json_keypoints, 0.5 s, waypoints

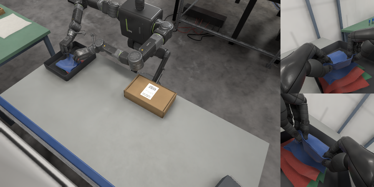R 468 -357 897, 39 16 -91, 91 5 40, 0, tips 15 39 125, 22 50 126, 2 48 126, -13 47 122, -28 49 109. L 469 -260 921, 20 -56 -80, -87 28 -41, 0, tips 16 -42 124, 23 -54 127, 4 -51 125, -12 -47 122, -28 -49 110. Base. Camera 1081 671 1883, -51 -31 -80, -55 83 3
{"right": {"points": [420.4, -376.2, 1006.0, 458.5, -357.9, 893.2, 476.8, -357.0, 901.3], "thumb": [14.7, 39.0, 124.6], "index": [22.3, 50.3, 125.7], "middle": [2.3, 47.8, 126.1], "ring": [-12.9, 47.3, 121.7], "little": [-27.7, 49.1, 109.4]}, "left": {"points": [445.6, -192.5, 1017.2, 460.6, -256.8, 916.5, 478.0, -262.5, 924.7], "thumb": [16.1, -42.3, 124.4], "index": [23.2, -54.3, 126.6], "middle": [3.5, -51.1, 125.0], "ring": [-12.3, -47.4, 121.8], "little": [-27.8, -49.2, 109.6]}, "base": [0.0, 0.0, 0.000]}

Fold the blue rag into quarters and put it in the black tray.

{"right": {"points": [420.8, -376.9, 1005.4, 436.5, -359.9, 882.9, 498.5, -356.9, 909.9], "thumb": [14.6, 11.1, 124.7], "index": [20.7, 78.7, 125.9], "middle": [3.0, 76.5, 125.9], "ring": [-13.0, 79.4, 122.3], "little": [-28.2, 80.0, 109.5]}, "left": {"points": [445.9, -192.6, 1018.1, 441.5, -250.5, 908.2, 497.8, -269.1, 934.9], "thumb": [15.2, -12.7, 124.6], "index": [21.1, -80.5, 125.4], "middle": [4.5, -75.0, 125.6], "ring": [-13.2, -75.8, 122.5], "little": [-28.8, -80.2, 109.8]}, "base": [-0.2, 0.0, 0.000]}
